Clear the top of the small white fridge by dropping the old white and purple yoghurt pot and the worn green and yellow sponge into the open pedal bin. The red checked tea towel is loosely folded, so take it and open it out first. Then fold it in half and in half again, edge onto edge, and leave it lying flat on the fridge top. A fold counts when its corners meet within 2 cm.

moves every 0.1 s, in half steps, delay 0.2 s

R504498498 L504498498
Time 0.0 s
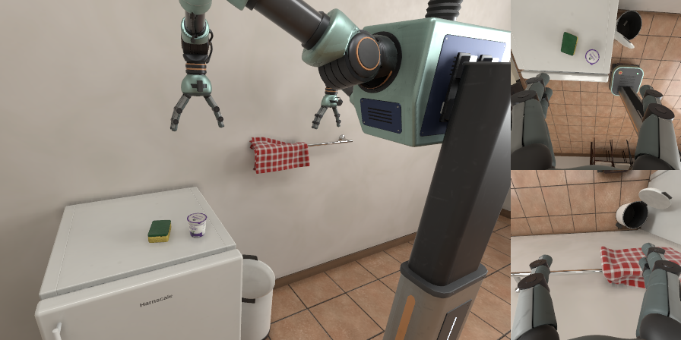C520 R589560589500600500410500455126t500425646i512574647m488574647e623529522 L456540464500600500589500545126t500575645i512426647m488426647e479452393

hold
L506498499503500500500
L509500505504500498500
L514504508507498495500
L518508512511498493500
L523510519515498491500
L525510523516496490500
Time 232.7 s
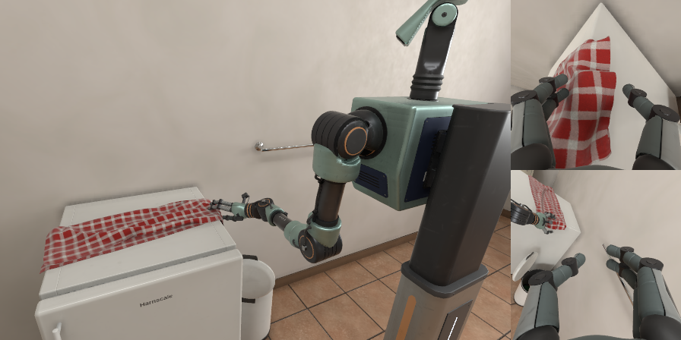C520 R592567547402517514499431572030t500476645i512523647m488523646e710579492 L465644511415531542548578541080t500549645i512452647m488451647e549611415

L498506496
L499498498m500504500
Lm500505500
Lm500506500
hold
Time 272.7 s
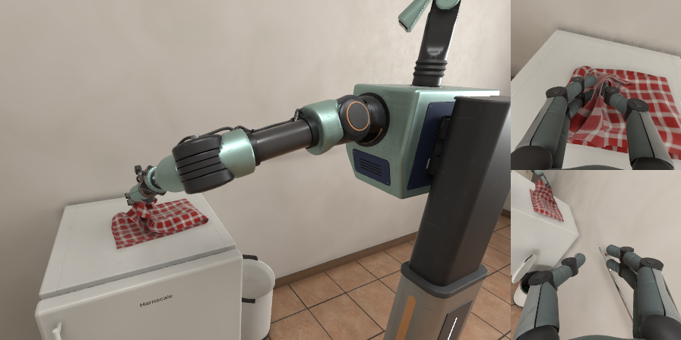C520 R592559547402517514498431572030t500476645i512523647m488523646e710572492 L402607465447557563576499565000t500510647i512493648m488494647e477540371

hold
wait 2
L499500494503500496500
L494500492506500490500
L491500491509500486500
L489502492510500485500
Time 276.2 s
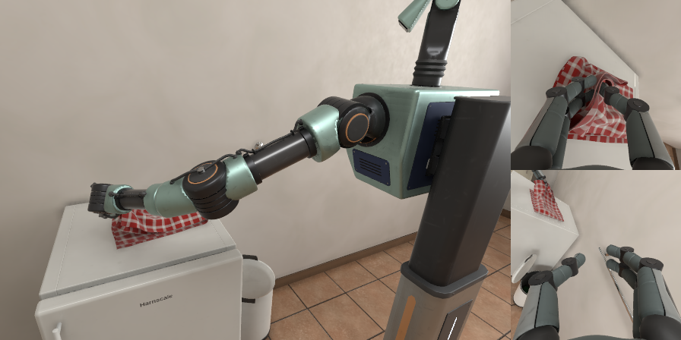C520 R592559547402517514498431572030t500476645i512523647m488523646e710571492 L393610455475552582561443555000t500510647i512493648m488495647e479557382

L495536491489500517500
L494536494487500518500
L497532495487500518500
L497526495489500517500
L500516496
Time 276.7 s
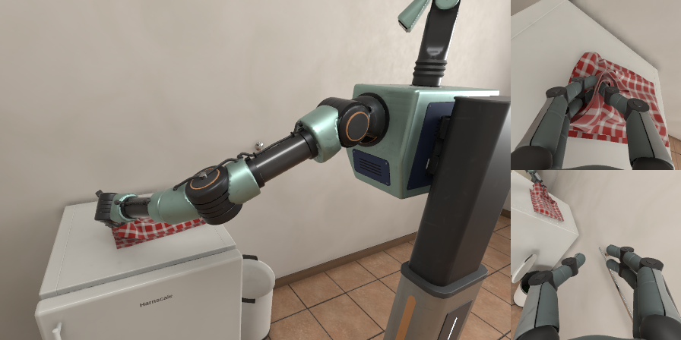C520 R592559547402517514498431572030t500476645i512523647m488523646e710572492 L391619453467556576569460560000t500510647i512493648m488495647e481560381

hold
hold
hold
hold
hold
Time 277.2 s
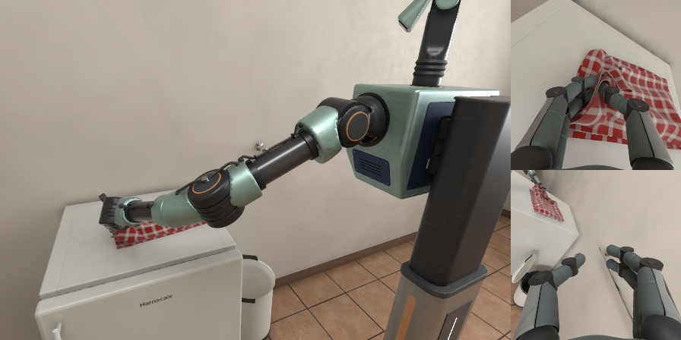C520 R592559547402517514498431572030t500476645i512523647m488523646e710571492 L391622452464557574571465561000t500510647i512493648m488495647e482562381

L503496501
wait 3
L504500507494500510500
L503502514486500521500
L505504518484500525500
L505504518484500525500
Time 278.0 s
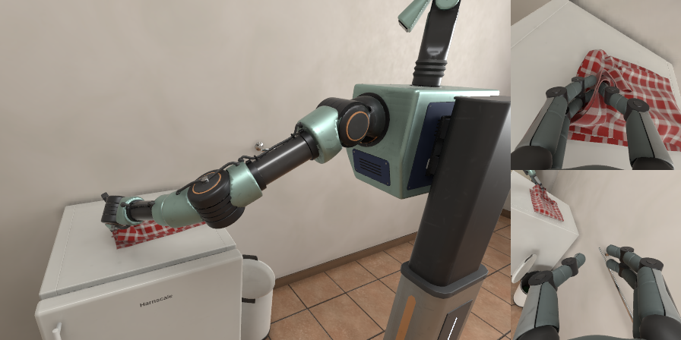C520 R592559547402517514498431572030t500476645i512523647m488523646e710571492 L391622454460557572573473563000t500510647i512493648m488495647e482562380

L506506515484500525500
L505506513484500525500
L504506512482500526500
L504506512484500525500
L504504507491500516500
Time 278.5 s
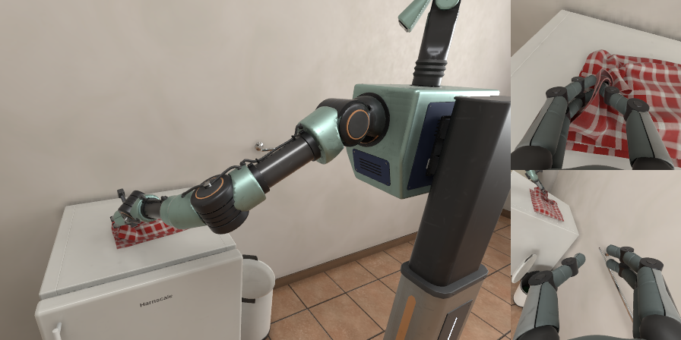C520 R592559547402517514498431572030t500476645i512523647m488523646e710571492 L392624458449558564576496565000t500510647i512493648m488495647e484564379

hold
L502498499499500503500
hold
hold
L500490496505490493500
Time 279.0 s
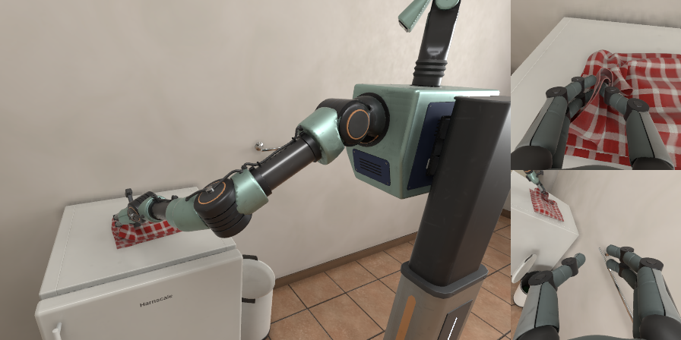C520 R592559547402517514498431572030t500476645i512523647m488523646e710571492 L392625459443556560576508565000t500510647i512493648m488495647e485566379

L498484492509480484500
L495482491512476480500
L496486488509476479500
L497488490509476479500
L498488492507476480500
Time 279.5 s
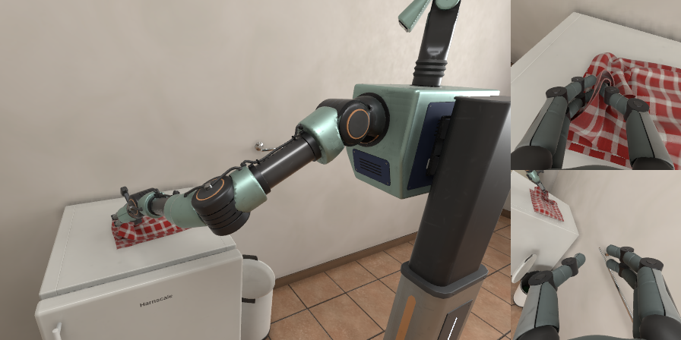C520 R592559547402517514498431572030t500476645i512523647m488523646e710571492 L391623457442559555565493576000t500510647i512493648m488494647e484563378

L499488494507476480500
L499490494507476478500
L499492494505476479500
L499492494503476480500
L499494494503476480500
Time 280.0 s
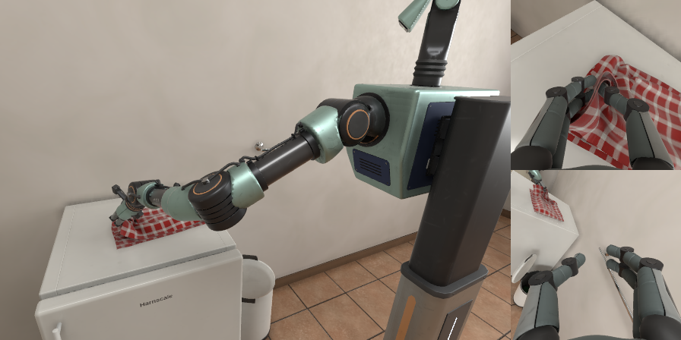C520 R592559547402517514498431572030t500476645i512523647m488523646e710572492 L390621456442567547545478587000t500510647i512493648m488494647e483561379

L499494494503478480500
L502496495501486488500
L504496498500494496500
hold
hold
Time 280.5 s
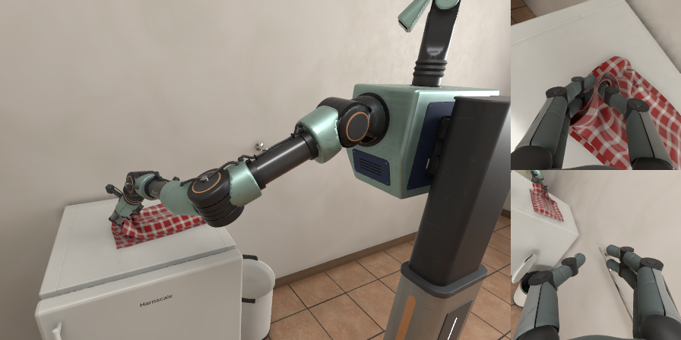C520 R592559547402517514498431572030t500476645i512523647m488523646e710571492 L389621454445574539528472592000t500510647i512493648m488494647e482562381

hold
L499512498500498500500
L497526499497496499500
L497530499497496499500
L497524499498496501500
L500520500
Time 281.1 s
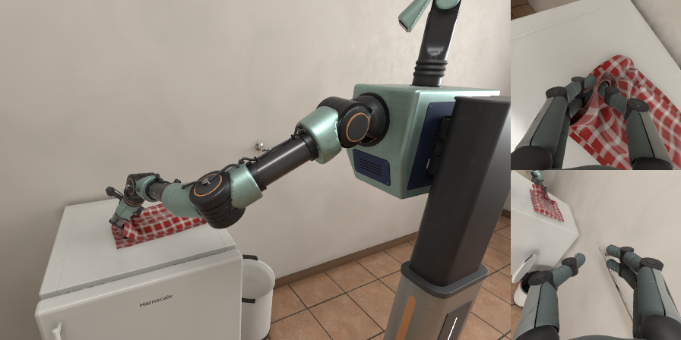C520 R592559547402517514498431572030t500476645i512523647m488523646e710571492 L389624455445575537526473593000t500510647i512493648m488494647e483565385

L501518502
L501514502497500504500
L499512503496500505500
hold
hold
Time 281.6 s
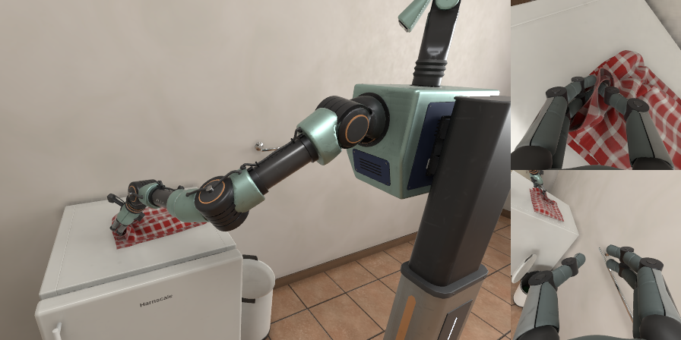C520 R592559547402517514498431572030t500476645i512523647m488523646e710571492 L388630455443574535525475593000t500510647i512493648m488494647e484569389

hold
hold
hold
R501518477500498500500 L502484499504504500500
R498540454501494502500 L502468499506506499500
R496558434501492502500 L504460498507508496500
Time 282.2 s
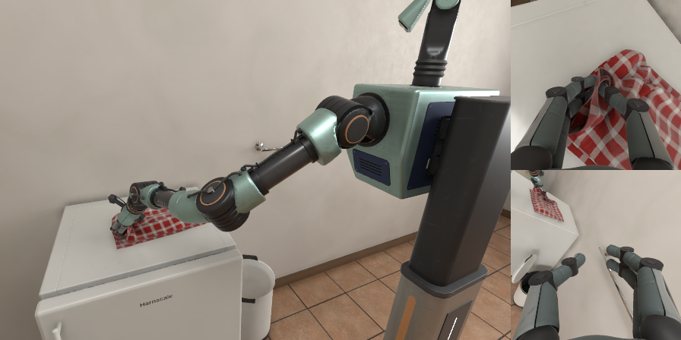C520 R592559547402517514498431572030t500476645i512523647m488523646e710572491 L388630456443574535526476593000t500510647i512493648m488494647e484569388

R496566425501490502500 L504462500509510495500
R496572420501490502500 L505462502509512495500
R494572421499490503500 L505462502510512497500
R493574420498490501500 L505462502512512496500
R495574419500490500500 L506462503513512495500
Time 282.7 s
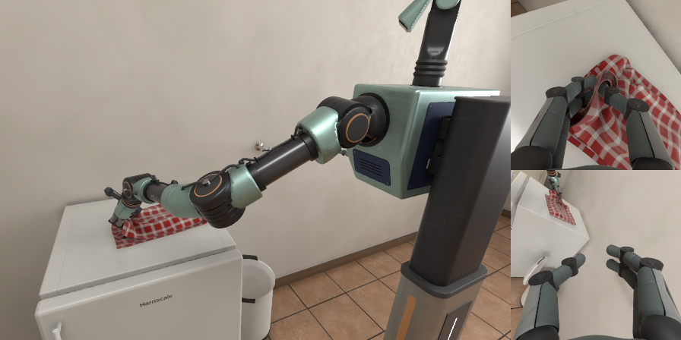C520 R590576529401515507494430571030t500476645i512523647m488523646e708582472 L389621456449573545533468589000t500510647i512493648m488495647e481561382

R496572420501490502500 L508464502512512493500
R496572420501488502500 L511464503515514494500
R494572421500488500500 L514466504515514494500
R495572423500490500500 L512466505515514494500
R496574420501490502500 L509476504
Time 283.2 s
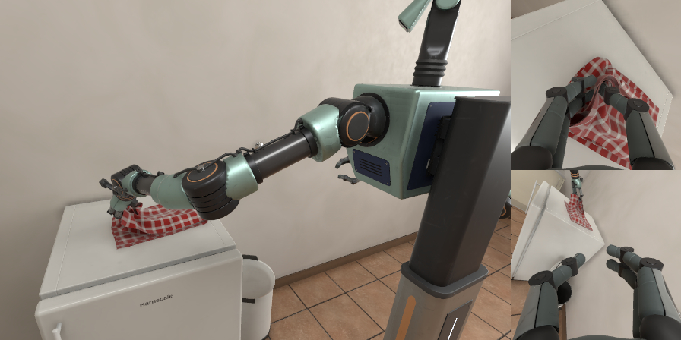C520 R588595507401513498489430571030t500476645i512523647m488523646e696592445 L391612457458569559541456580000t500510647i512493648m488495647e479554378

R495570423501490502500
R497564431498490501500 L504496500502500499500
R497556440500490500500
R499546451500492500500
R498534462500494500500
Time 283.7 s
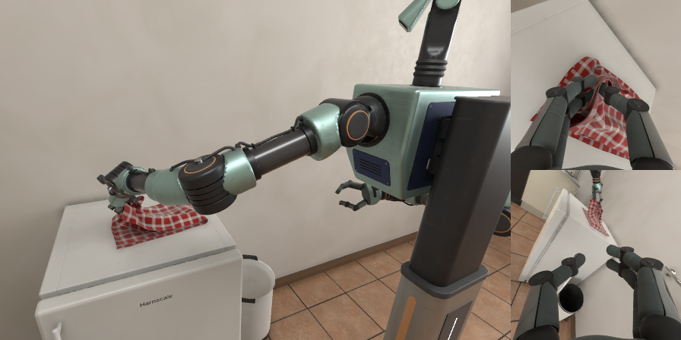C520 R586614488401512490485430570030t500476645i512523647m488523646e683591425 L392609458463566565543451575000t500510647i512493648m488495647e478552377

R500518479
R502508492
hold
hold
hold
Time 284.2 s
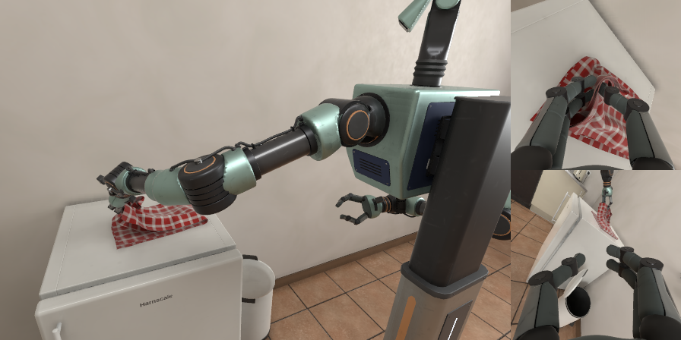C520 R586620481402512487482430569030t500476645i512523647m488523646e679591422 L392609458463566565543451575000t500510647i512493648m488495647e478552377

hold
R503498501
hold
hold
R504498500
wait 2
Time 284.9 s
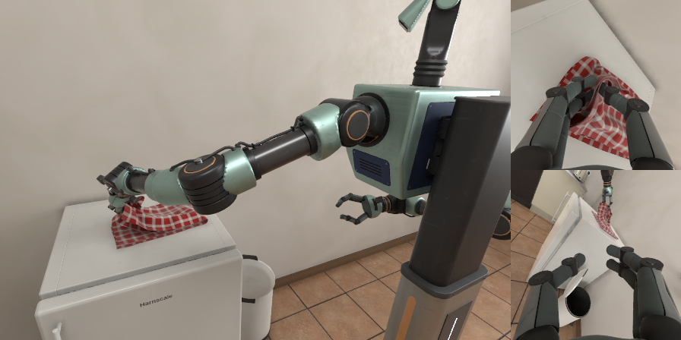C520 R586620481402512487482430569030t500476645i512523647m488523646e680591422 L392609458463566565543451575000t500510647i512493648m488495647e478552377

L509498484500498500500
L514500472497496499500
R502498499 L515504474497496499500
L508510482497496499500
L500522487496496500500
